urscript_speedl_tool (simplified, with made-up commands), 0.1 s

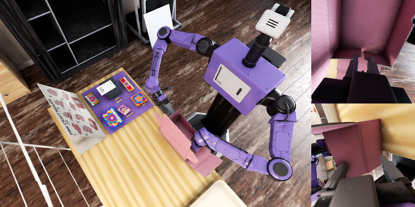R 103 1095 560, 53 53 -67, -33 85 41, 90. L 258 1119 337, 2 100 2, 78 -3 62, 26. Base. Camera 2000, 2 87 50, 100 -2 0

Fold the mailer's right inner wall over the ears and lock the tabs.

right: speedl(in_tool([-0.003, -0.036, 0.116, 0.01, 0.08, 0.03]), a=5)
right: rq_move(11)
left: speedl(in_tool([0.000, 0.000, 0.000, 0.00, 0.00, 0.00]), a=5)
left: rq_move(176)
set_base([0.000, 0.000, 0.00])
